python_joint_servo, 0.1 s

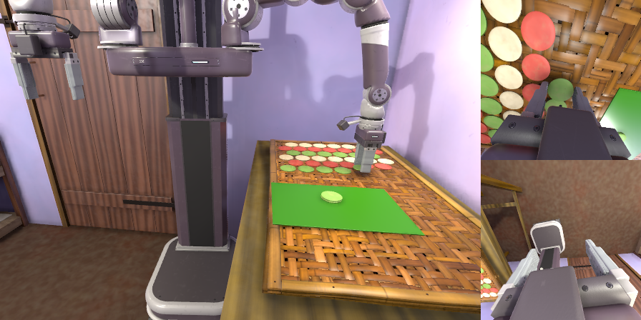R joints 7 14 25 121 0 20 -7, 346 -223 302, 0 0 -100, 0 -100 0, 94. L joints 77 69 17 81 2 13 7, 152 579 63, 1 -1 -100, 100 -7 1, 51. Torso joints 839. Base. Camera 924 198 377, -93 -1 -37, -2 100 1
right.servo_j([0.126, 0.239, 0.441, 2.115, 0.003, 0.348, -0.129])
right.gripper.move(0.094)
left.servo_j([1.342, 1.206, 0.303, 1.417, 0.035, 0.219, 0.121])
left.gripper.move(0.051)
torso.move(0.839)
base.move(0.000, 0.000, 0.000)

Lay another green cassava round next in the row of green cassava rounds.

right.servo_j([0.126, 0.239, 0.441, 2.116, 0.002, 0.347, -0.128])
left.servo_j([1.344, 1.227, 0.303, 1.399, 0.016, 0.210, 0.139])
left.gripper.move(0.050)
